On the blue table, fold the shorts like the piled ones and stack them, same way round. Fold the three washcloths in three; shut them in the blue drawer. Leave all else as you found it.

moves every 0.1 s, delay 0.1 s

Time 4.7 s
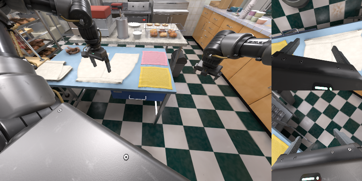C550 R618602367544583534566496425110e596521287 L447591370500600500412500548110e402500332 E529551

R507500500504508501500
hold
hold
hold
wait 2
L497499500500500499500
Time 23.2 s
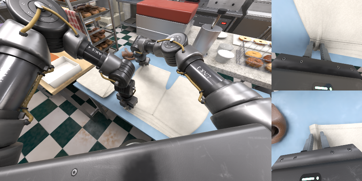C554 R521631418522582553592500461024e543552339 L490633313500600501584501446025e444523318 E491554

R504503500 L502503498
R504503500500500500495 L502503498499500500496
R504504499 L503503498
R504504499500500500496 L503502498499500500494
R504503499 L503503498
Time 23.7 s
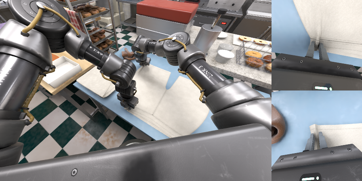C554 R522631417522582553592500461012e545551340 L491632312500600500584500446012e445523318 E491554

R503504500499500500496 L503503498500500500497
R503504500 L503502498
R504504499500500500497 L503503498500500500496
L503503498
R503504500 L502502498499500500495
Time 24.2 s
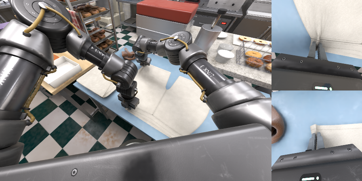C554 R523631417522582553592500461005e547550340 L492632312500600501584501446009e446523318 E491554

hold
hold
R502504500499500500490 L500503500
hold
hold
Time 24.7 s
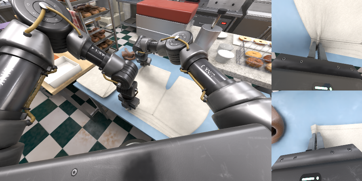C554 R523631417522582553592501461004e547550340 L492632312500600501584500446009e446523318 E491554

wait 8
R505492499500500500500 L502497499499500500500
R508480497501501501500 L504491498498501501500
R509470496502501502500 L505486497498501501500
R508467494502501502500 L505484496498500501500
R508467494502501502500 L504483496498500501500
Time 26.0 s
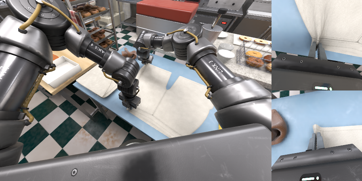C554 R526622415521581554592503461004e554542340 L494628310499600498584500446008e446520316 E491554

R507468494 L503484497498500501500
R508470495501501501500 L504485498498500501500
R509470495502501502500 L504485497498500501500
R510471494502502502500 L505485497498500501500
R511472493502502502500 L505486496497500501500
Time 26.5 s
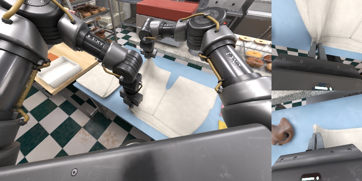C554 R530607412519580556591507459004e563532340 L496620309497600495584500446008e447514314 E491554

R511473492502502502500 L505487496497500501500
R512474492502501502500 L505487496496500500500
R514474490502502502500e520480494 L506488496496500500500
R516474490502502502500e519474491 L507488496496500500500
R517475489502502502500e519472489 L508488495496500500500
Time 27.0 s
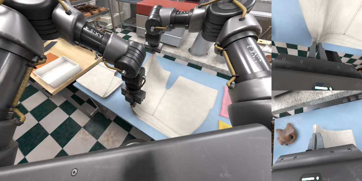C554 R537593407518579559589512457004e573522337 L499614307497599489584497446008e448511313 E491554

R518475488502502502500e521476489 L508488494496500500500
R518476487502502502500e523479489 L508489494496500500500
R520478487502502502500e522476487 L508490495496501500500
R521480487502502503500e522477486 L509490495495501500500
R521481486502502503500 L509491494495500500500
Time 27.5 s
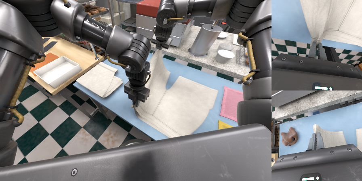C554 R546584402517577561588517455004e583510331 L503609305496598482584493445008e450509312 E491554

R521483486502502502500 L509491494496500500500
R521485486502502502500 L508492494496500500500
R521488486502502502500 L509492495496500500500
R522490485502502503500 L509493494496500500500
R523491485502502503500 L509494494496500500500
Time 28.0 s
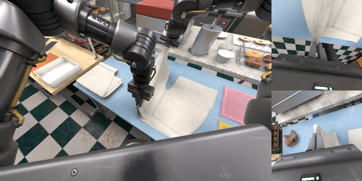C554 R556577395516576563585522453004e596506325 L507605302496597476584490446008e453508311 E491554

R524492484502502503500e526491483 L509495494496500500500
R525492484502502502500e524487480 L509495494496501500500
R526493483502502502500e526490480 L509495493496501500500
R526493482502502503500e529497481 L509495493496500500500
R527494482502502503500 L510495493495500500500
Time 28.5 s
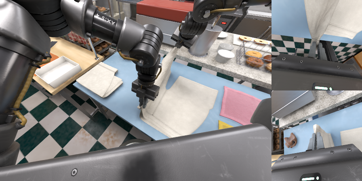C554 R569573387514574566583527451004e610503316 L512603299496595469583486446008e456509310 E491554

R527495482502502503500 L510496494495500500500
R527494483502502503500 L510496494496501500500
R526494483502502503500 L509495494496501500500
R525493483502502502500 L509495493496501500500
R516495489
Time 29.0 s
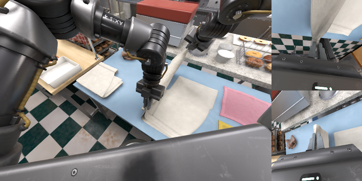C554 R582570378513572568580533449004e625505306 L517600296496592462582482446008e460510310 E491554

R507498495
L499500500
L499500500
hold
hold
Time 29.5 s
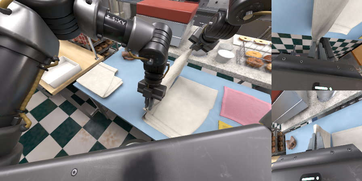C554 R583570378513573568580533449004e626506305 L517600296496592462582482447008e461510310 E491554

hold
hold
hold
hold
R500499500
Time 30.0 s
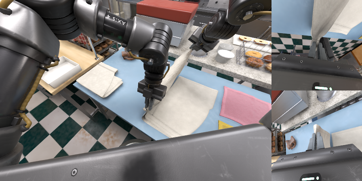C554 R583570378513573568580533449004e626506305 L517600296496592462582482446008e461510310 E491554

hold
hold
hold
hold
hold
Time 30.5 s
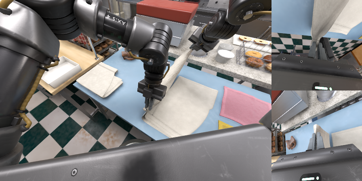C554 R583570378513573568580533449004e626506305 L517600296496592462582482446008e461510310 E491554

hold
hold
hold
hold
hold
hold
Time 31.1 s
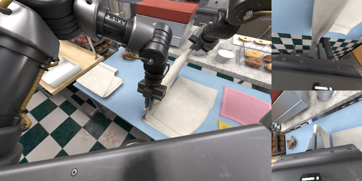C554 R583570378513573568580533449004e626506305 L517600296496592462582482446008e460510310 E491554

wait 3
L499500500
R498499501 L499500500500499501500 B500500499
B500500497
R498500501 L499500500 B500500496
R498500501 L498500500 B500500494
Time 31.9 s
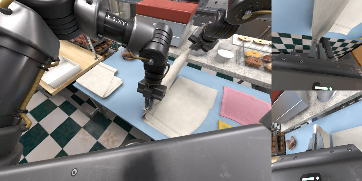C554 R583570378513573568580533449004e626505305 L517600296495592462583482447008e461510310 E491554

R496500502500499501500 L497500500 B500500493
R494499503 L497500500500499500500 B500500491
R493500503501499500500 L496500500500498500500 B500500491
R491499504501498500500 L495500500 B500500490
R489500505500498500500 L494500500500498500500 B500500488
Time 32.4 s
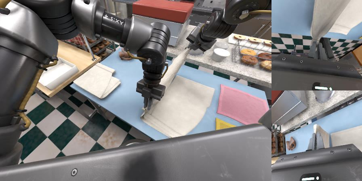C554 R580570379511572568580534451004e624505307 L515600296496592462584483448008e459510310 E491554

R488499506500498500500 L494499500500498500500 B500500487
R487500506500498500500 L494500500500497500500 B500500486
R485499507500497500500e489495506 L493500501499497500500 B500500485
R483500507500497500500 L492500501499497500500 B500500483
R482499507501497500500 L491500501500497500500 B500500483
